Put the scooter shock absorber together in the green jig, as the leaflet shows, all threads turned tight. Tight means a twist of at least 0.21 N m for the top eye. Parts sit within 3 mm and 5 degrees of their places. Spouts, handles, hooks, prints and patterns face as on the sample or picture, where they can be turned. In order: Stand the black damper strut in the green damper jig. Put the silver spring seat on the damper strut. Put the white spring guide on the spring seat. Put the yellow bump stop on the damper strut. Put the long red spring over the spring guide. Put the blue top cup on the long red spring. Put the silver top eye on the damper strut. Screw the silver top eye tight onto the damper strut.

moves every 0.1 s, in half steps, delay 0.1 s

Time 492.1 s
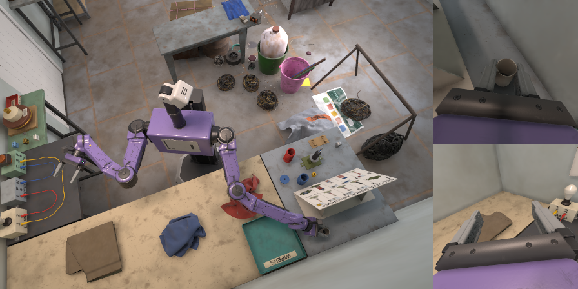C566 R280794339464509407407496535094e366788339 L620863278583552479475500403035e501817326

L500484500500496500500
L500464502500494500500
L500432502500488500500
L499406504500486500500
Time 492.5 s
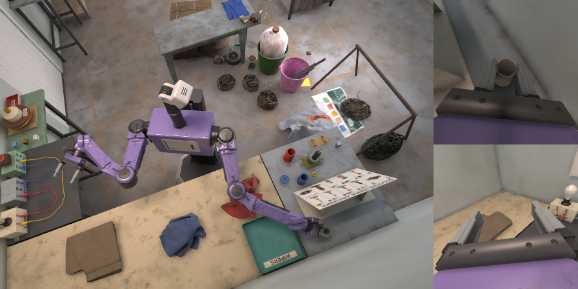C566 R280794339464509407407496535094e366788339 L621859278583552481477500403035e501816326

L499386504500482498500
L501376506500480498500
L504372507500478500500
L507370511500476500500
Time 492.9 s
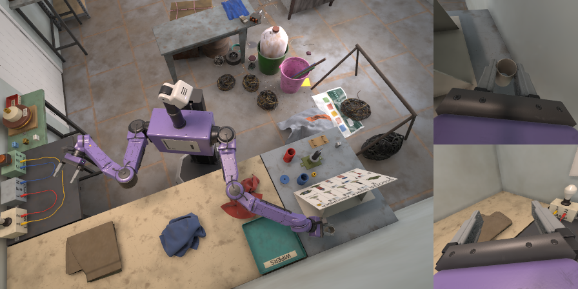C566 R280794339464509407407496535094e366788339 L620839279585551490488500401035e500811325

L506370517500476500500
L506372523500476500500
L504374532500476500500
L502376541500476500500
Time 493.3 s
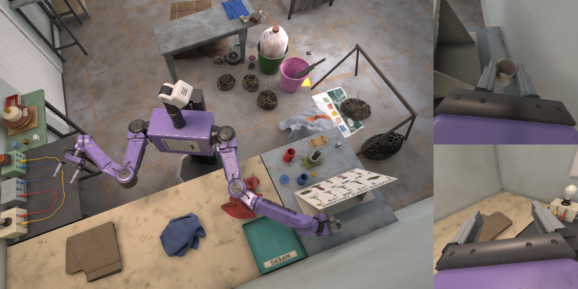C566 R280794339464509407407496535094e366788339 L622816282586552502503500400035e503803325

L499382554500474500500
L498390566502472500500
L495404586502470500500
L491418601501472498500
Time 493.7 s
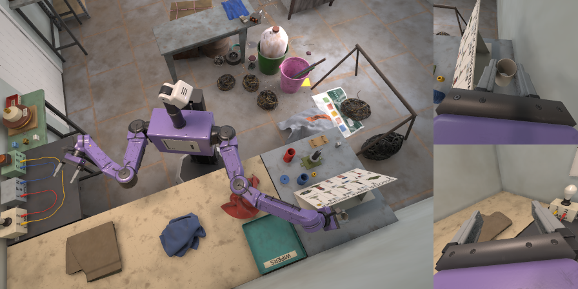C566 R280794339464509407407496535094e366788339 L621796292584552516519500402035e507793326

L486440615500472498500e470474497
L482458624500474500500e464482495
L484480630500474500500
L487492633500476500500
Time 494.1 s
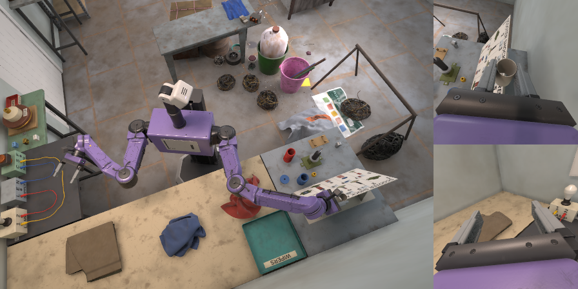C566 R280794339464509407407496535094e366788339 L619785312581551529534499406035e503788326

L493506634502474500500
L499514634502474501500
L505520633502474501500
L509526632500476500500
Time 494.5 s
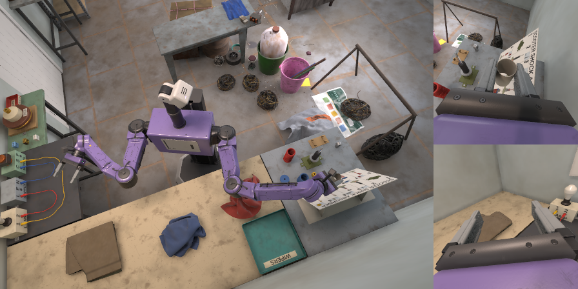C566 R280794339464509407407496535094e366788339 L618786336575551541548500412035e500789325

L513530631500478500500
L516534628500480500500
L520536627500478500500
L523540622500478500500e541510508
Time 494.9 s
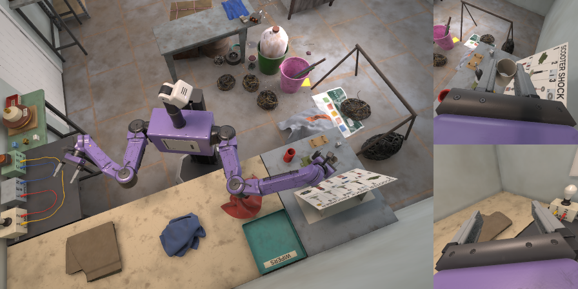C566 R280794339464509407407496535094e366788339 L620791359569552551559500420035e503791325

L523542616500478500500e546506511
L523540606500482500500e544508511
L519532582500486500500e542510512
L513522559502490500500e534510510
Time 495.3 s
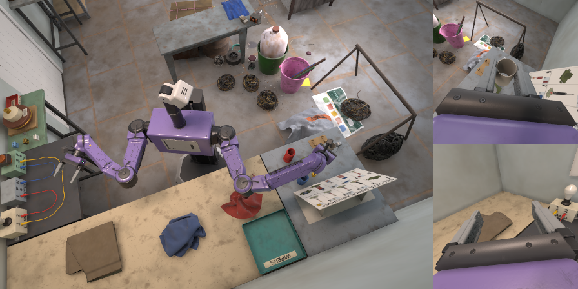C566 R280794339464509407407496535094e366788339 L625798379562552559569500428035e511793327

L508514531
hold
hold
L498498500
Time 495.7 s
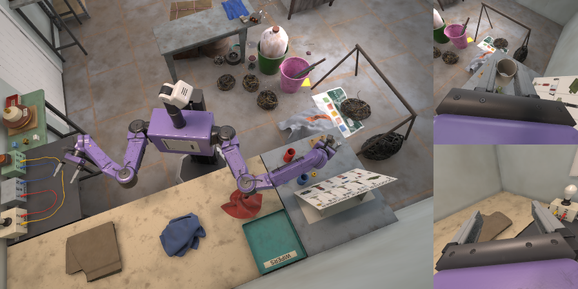C566 R280794339464509407407496535094e366789339 L626801384560551561571500430035e515794328

hold
L498500500
L486504502498498500500
L474512503
L469538502
L475566500
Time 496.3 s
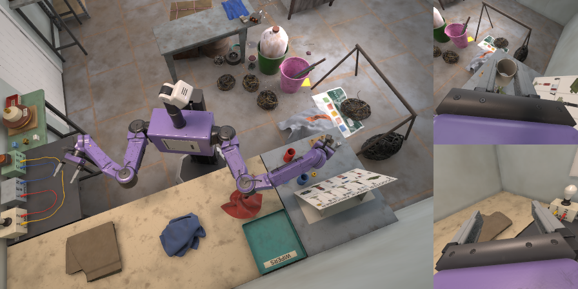C566 R280794339464509407407496535094e366788339 L624802385560552561572500430035e513794327

L488590501
L496596501
L500584500
L500566500
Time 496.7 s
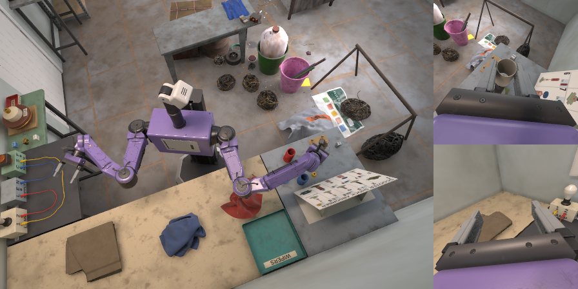C566 R280794339464509407407496535094e366788339 L621815385560552562572500431035e510802326

L498550500
L498542500
L500542500
L500546500e496514501
